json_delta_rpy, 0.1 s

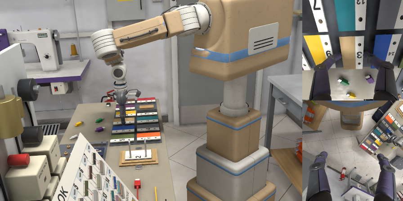R 283 30 528, 0 0 -100, 0 100 0, 126, tips 0 -74 146, 0 74 147. L 297 414 20, 1 -1 -100, -82 58 -1, 53, tips 0 35 146, 0 -35 146. Base. Camera -804 1058 623, 75 -55 -38, -61 -79 -6

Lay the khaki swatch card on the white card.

{"left": {"position": {"x": -0.6, "y": -0.4, "z": 9.0}, "rotation": {"roll": 0.4, "pitch": 0.2, "yaw": 0.0}, "grip": 0.28, "thumb": {"thumb_x": 0.0, "thumb_y": -4.3, "thumb_z": -1.1}, "index": {"index_x": 0.0, "index_y": 6.4, "index_z": -2.1}}}
